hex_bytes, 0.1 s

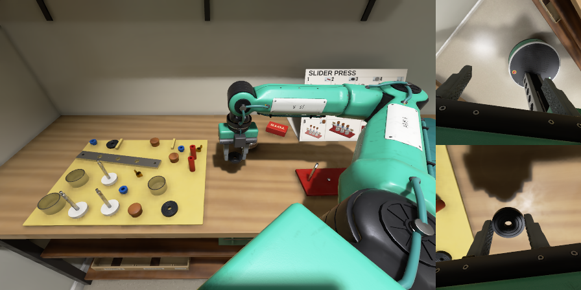R 58 428 426, -1 100 0, 100 1 9, 48. L -460 197 -61, 0 100 0, 80 0 61, 110. Base. Head -37 42. Camera 526, 0 67 75, 100 0 0

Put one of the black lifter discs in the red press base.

8269397FD7FC7FC858A6E8008067FF800800800000800800800800800
